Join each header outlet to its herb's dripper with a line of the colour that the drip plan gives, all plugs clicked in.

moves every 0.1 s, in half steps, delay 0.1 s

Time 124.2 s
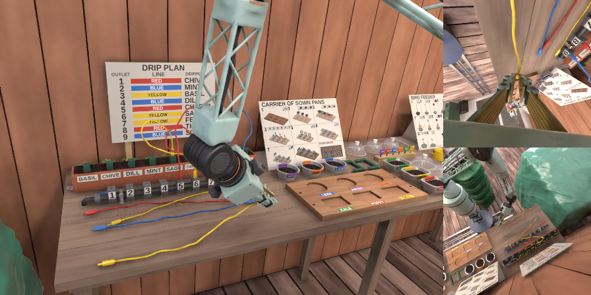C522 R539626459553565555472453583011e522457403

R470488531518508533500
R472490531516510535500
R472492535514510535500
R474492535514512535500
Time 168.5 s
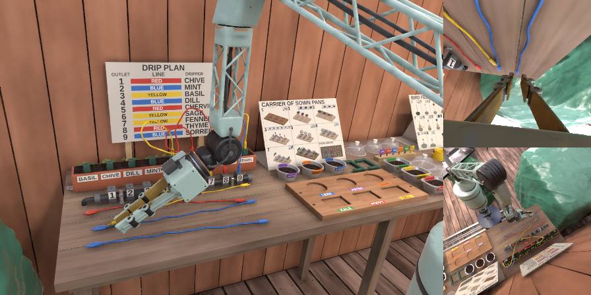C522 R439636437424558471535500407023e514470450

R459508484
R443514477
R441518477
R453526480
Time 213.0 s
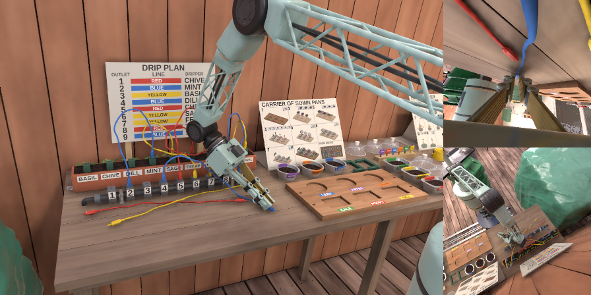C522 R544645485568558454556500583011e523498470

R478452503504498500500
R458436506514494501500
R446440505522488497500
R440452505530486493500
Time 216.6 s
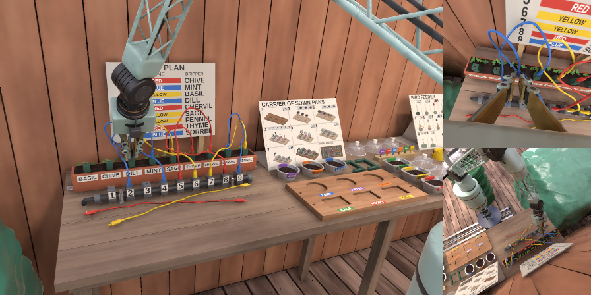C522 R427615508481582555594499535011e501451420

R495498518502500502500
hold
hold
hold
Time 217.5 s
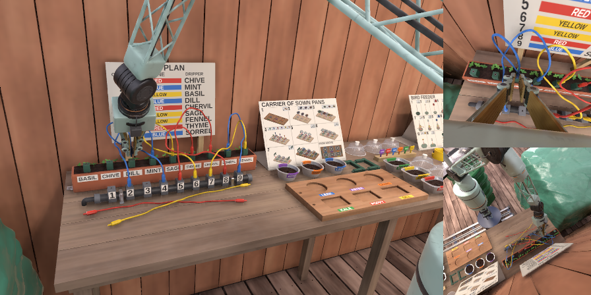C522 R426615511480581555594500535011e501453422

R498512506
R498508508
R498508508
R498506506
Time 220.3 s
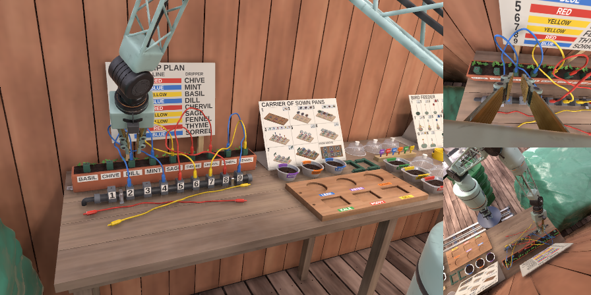C522 R430608502485581556597500524023e502445415

R514484461480530495500
R516486459476528497500
R514492461472528497500
R514500461468526498500
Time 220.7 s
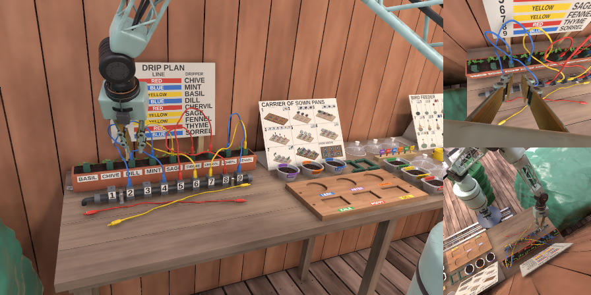C522 R433604494498588548600500504023e502442411

R512508461466524502500
R512516465466522504500
R511522471464522504500
R507526474462520506500
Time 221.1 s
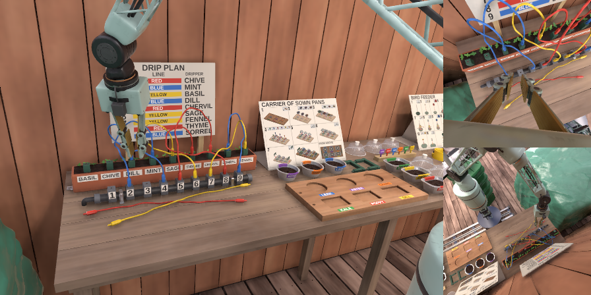C522 R436605486504596528599500486023e504443414

R505526478461518510500
R505526482463518512500
R505528484463518514500
R505530486463518516500
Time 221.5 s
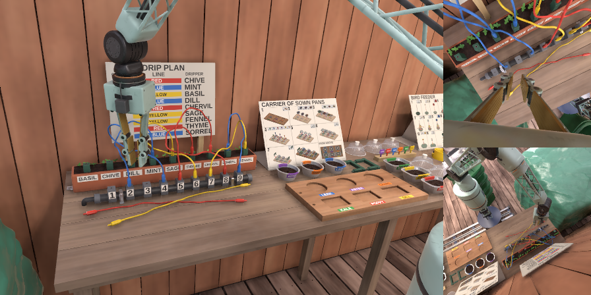C522 R438609482502600504596500473023e506447423

R503528488463516516500
R503526488465516518500
R503528488465518520500
R505524488465518520500
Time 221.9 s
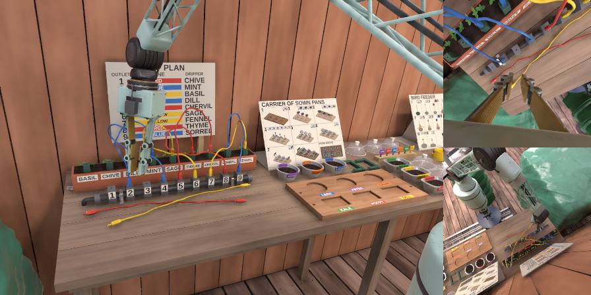C522 R438615479492598482592501461023e510454434

R503526488465518522500
R501526488467518522500
R505524488469518523500
R502524490469518525500
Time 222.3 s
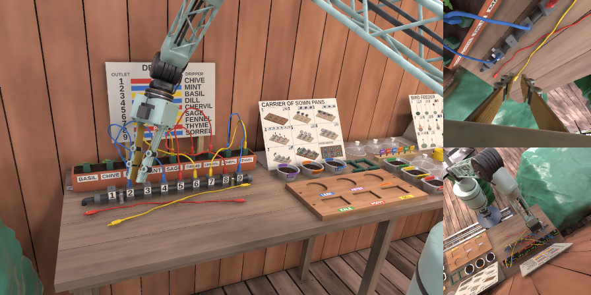C522 R439620476476590463586502449023e516461446

R502524490471520525500
R502522490471522525500
R503522488473522525500
R504526490473524525500
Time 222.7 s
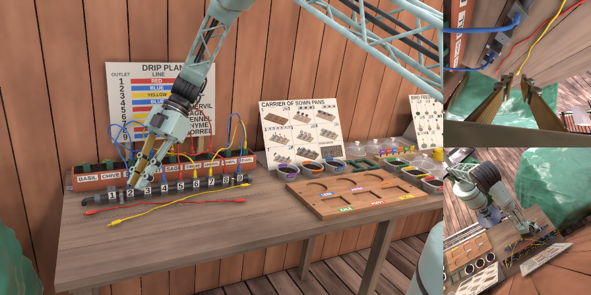C522 R440625473458576451578503438023e521469456

R505528488473524523500
R507534484477522519500
R507540480483516513500
R507538482492508508500
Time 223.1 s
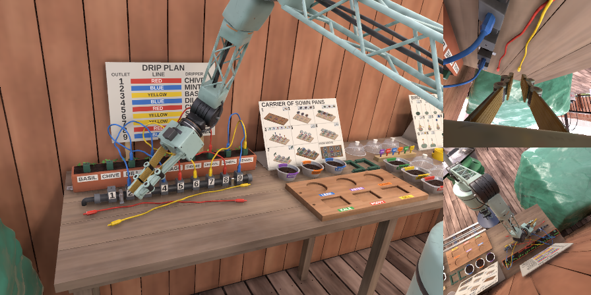C522 R441631470440560447567501426023e526478464

R502522492
hold
hold
hold
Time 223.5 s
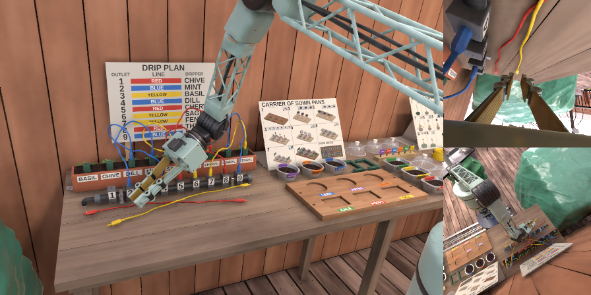C522 R442636468436556447564500423023e526484467

R483504485
R465508470
R452514460
R452518462
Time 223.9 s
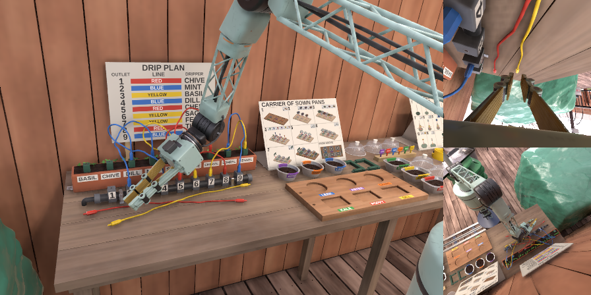C522 R437637464437556447565500424023e523484465

R462528468
R473536477
R487534487
R494526496500502500500
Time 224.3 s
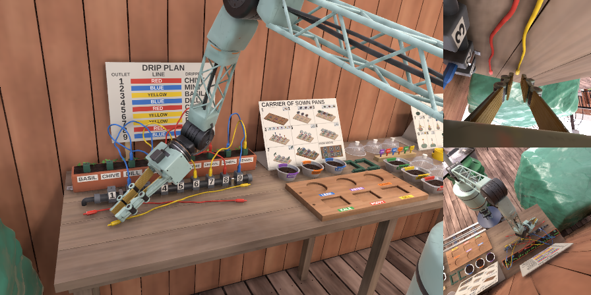C522 R430643457437556447565500424023e516488462

R498512500
R500504500
hold
hold
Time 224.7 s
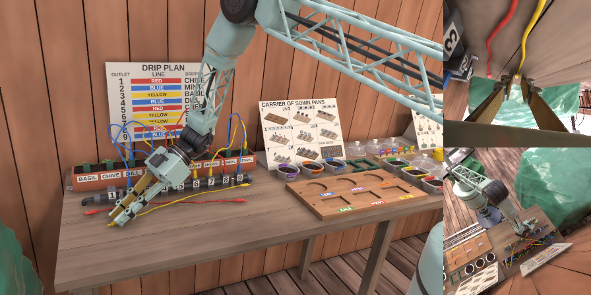C522 R429645457437556447564500423023e515491462

hold
R500500500500500500476
hold
hold
hold
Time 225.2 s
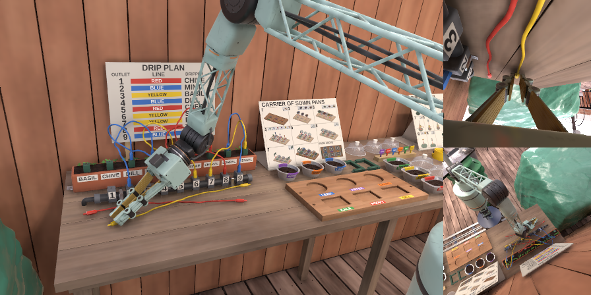C522 R429645457437556447564500423012e515491462

hold
hold
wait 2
R500472500
R502442500
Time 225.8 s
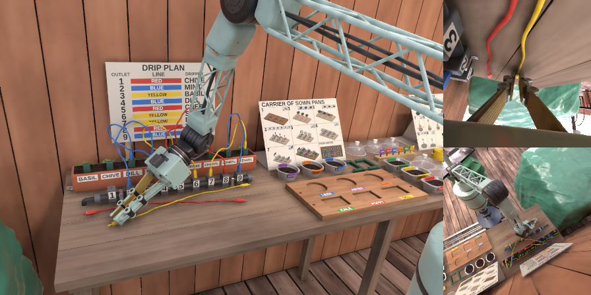C522 R429645457437556447564500423011e515491462

R510414496504496498500
R516404491506492494500
R525398487508486490500
R535394482511480485500
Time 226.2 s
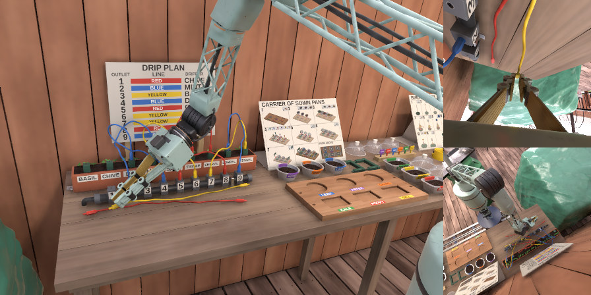C522 R432627456438559448565502424011e518476457

R543398480515476479500
R545404478519474475500
R545410478523474473500
R545414478525474471500
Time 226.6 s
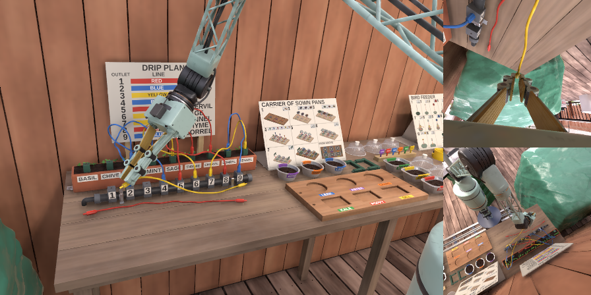C522 R441606452454573449575502434011e524451445

R545414478527476473500
R543414480527478473500
R545414480529478475500
R543414480531480475500
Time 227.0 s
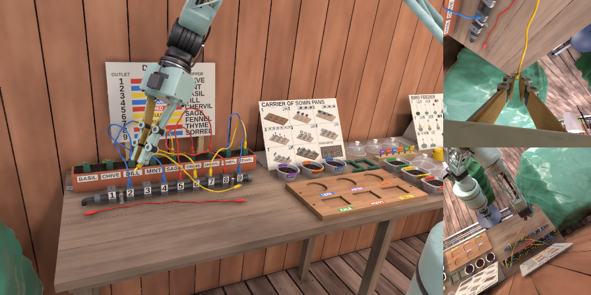C522 R450588448473587460584501446011e528430427

R543414480533480478500
R545414480535482478500
R545414480535482480500
R543414480537482482500
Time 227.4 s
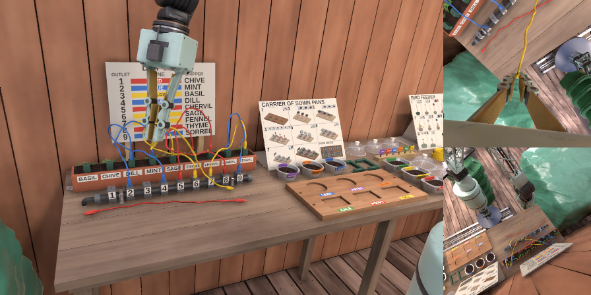C522 R460570444488597479591502458011e536411407

R543412480537482486500
R545410480537484488500
R547408480539484490500
R545408480538484492500
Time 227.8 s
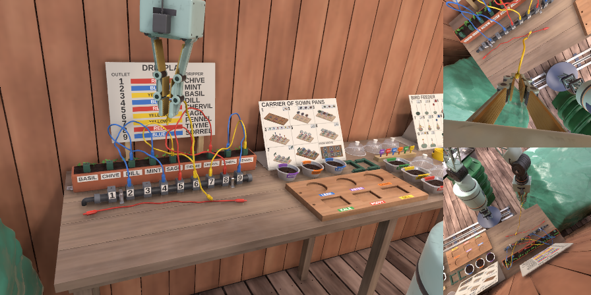C522 R470552440496600504595506470011e548397386

R545408480538484494500
R547416482536484496500
R540456494534484492500
R527506511531484487500
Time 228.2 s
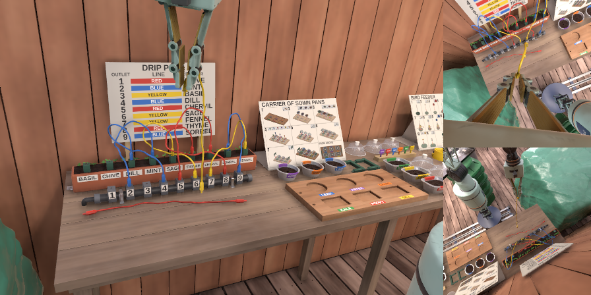C522 R479534436495595530598511483011e565385367

R503562526527482483500
R486592531521482481500
R474606537521482483500
R470608541519480487500
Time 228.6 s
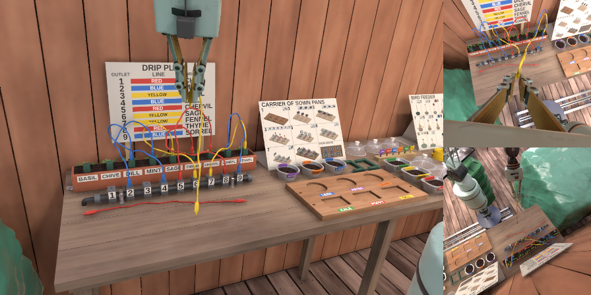C522 R480547441500589545600501497011e558387366

R466602544516480491500
R462596550514480495500
R457592558512480499500
R455588562510480502500
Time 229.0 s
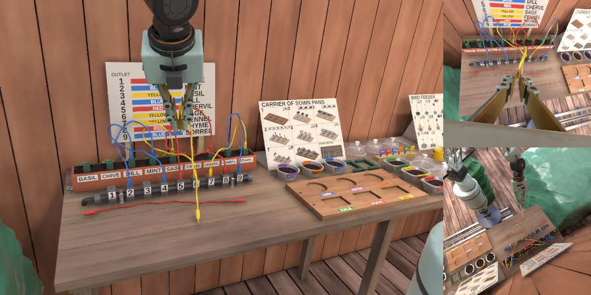C522 R473569451501584554599492510011e536399375

R453584566508482506500
R451582568506482508500
R449580570506482508500
R449580570504482510500
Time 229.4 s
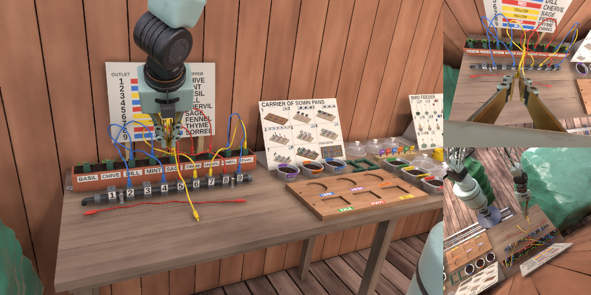C522 R463586465493582556598493521011e522412388

R449580568502482510500
R451580568502484510500
R451582566500486510500
R453586564500490510500
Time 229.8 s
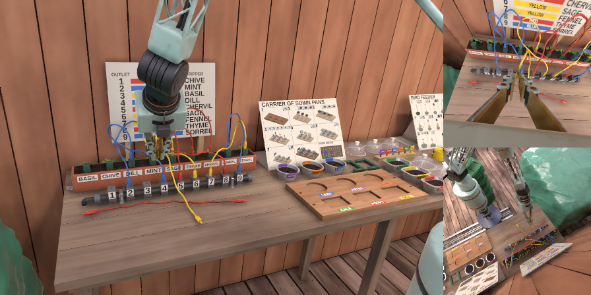C522 R453603479484582556595498530011e512426402

R459586554500492506500
R466580540500494504500
R475570523
R481558513
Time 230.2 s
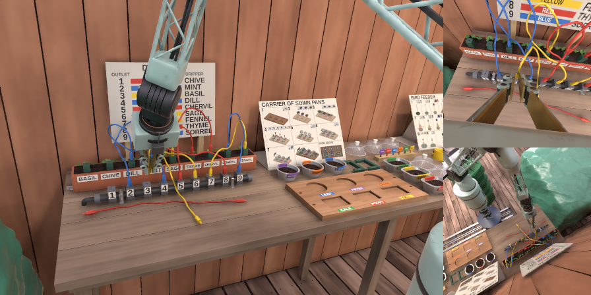C522 R446621489481582553594500534011e504442414

R490532504
hold
hold
R500500500
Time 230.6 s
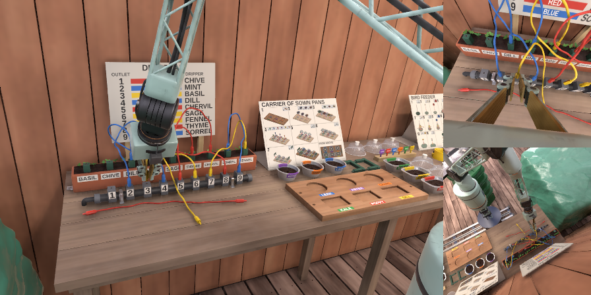C522 R444626489479582554594501535011e500449417

hold
hold
hold
hold
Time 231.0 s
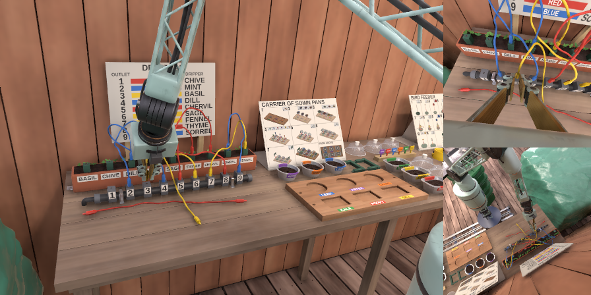C522 R444626490479582554594501535011e500449417

hold
hold
hold
hold
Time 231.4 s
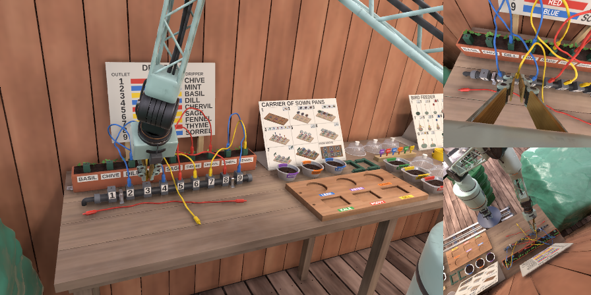C522 R444627490479582554594501535011e500449417

hold
hold
hold
R502508500504500502500
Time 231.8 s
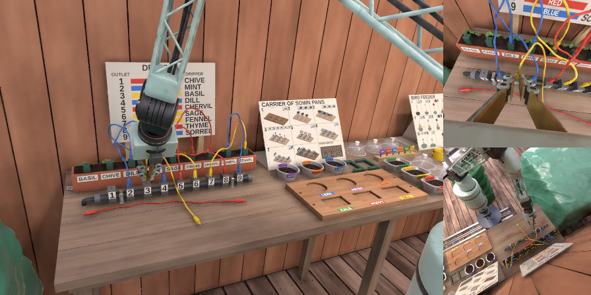C522 R444627490479582554594501535011e500449417

R500516500506500502500
R498516502506500502500
R498512504
R498508506
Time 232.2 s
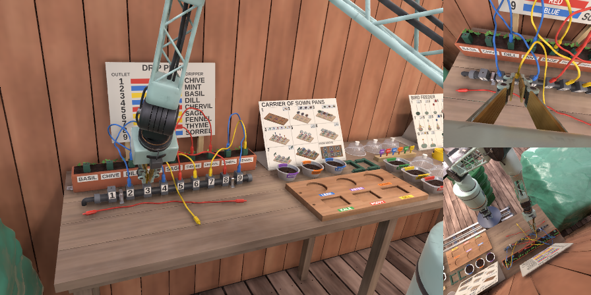C522 R444629490478580556594501535011e499452418

R498506508
R498504506
R498504504
R498510502
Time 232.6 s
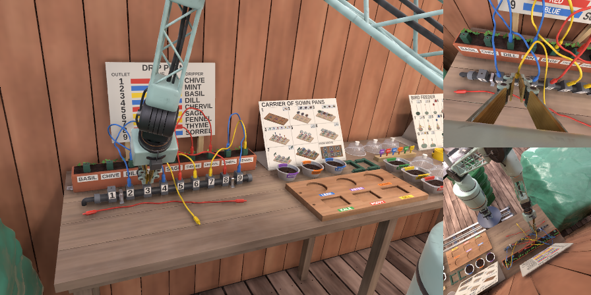C522 R443630491478580556594501535011e498453419

R500516500
R500526500
R500530500
R500528498
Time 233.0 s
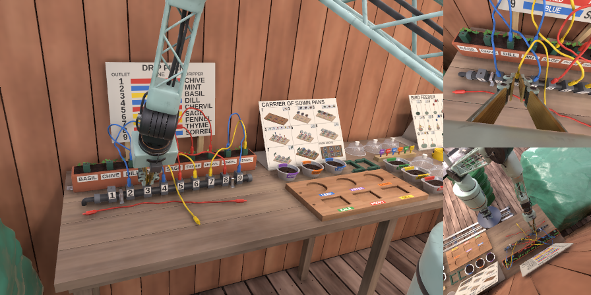C522 R443632491478579557594501535011e497455419

hold
R500508500
R500500500
R500498498
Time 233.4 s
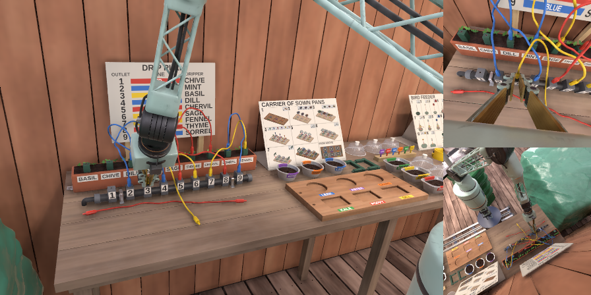C522 R443633491479579557594501535011e496456419

hold
hold
R500498500498500498512
hold
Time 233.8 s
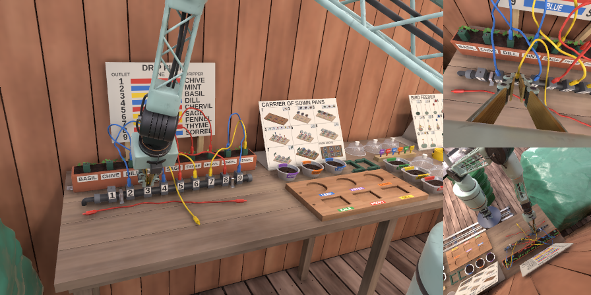C522 R443633491478580556594501535011e497456419

R500498498500500502500
hold
R502488492
R509466480
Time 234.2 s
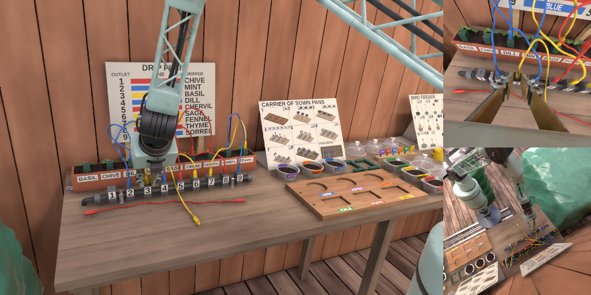C522 R443633491478580556594501535023e497455419

R513446473504500494500
R517440473513498487500
R519448479519500477500
R521454487524502469500
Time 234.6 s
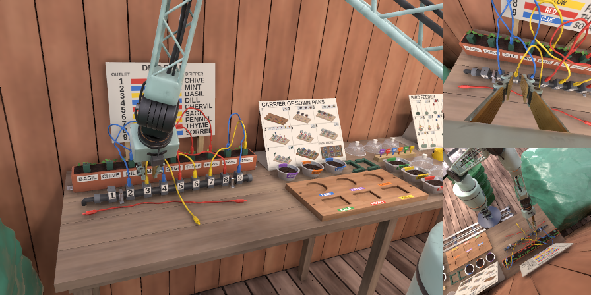C522 R446622486481578560593495536023e499447413

R518462493522506463500
R518466495520510461500
R522466495516514461500
R524466497512516461500
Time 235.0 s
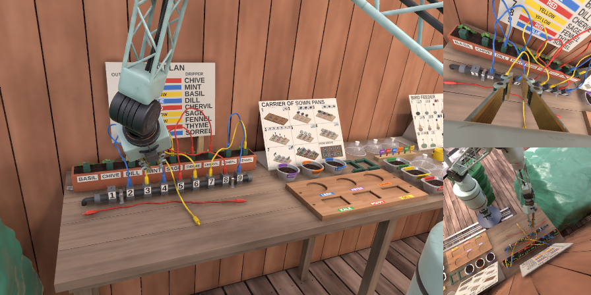C522 R450613484500571571590468531023e494446403

R528474497504518460500
R532484498498520462500
R534496496492522464500
R532510496486522467500
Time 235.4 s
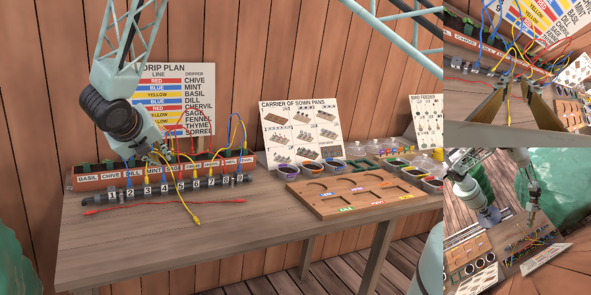C522 R456608484526567570581446522023e489449399

R530520495479522471500
R526524497475522475500
R522526497473522479500
R518526497469522484500
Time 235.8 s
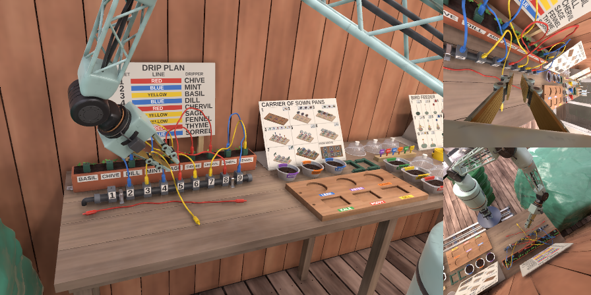C522 R462612483549569554572434520023e486458404

R518526497467520488500
R518524499464518492500
R516524497462516496500
R514522497462516498500
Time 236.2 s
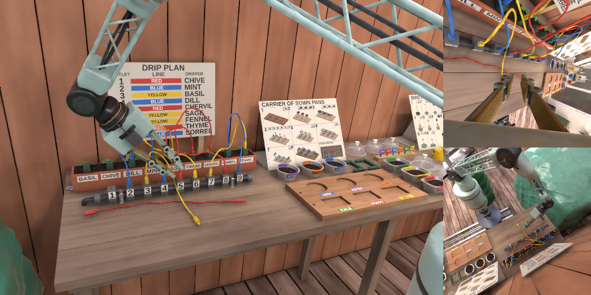C522 R466616482560574529570433526023e486468414

R514522499462516500500
R514522499462514504500
R516520499460514506500
R514518497460512508500
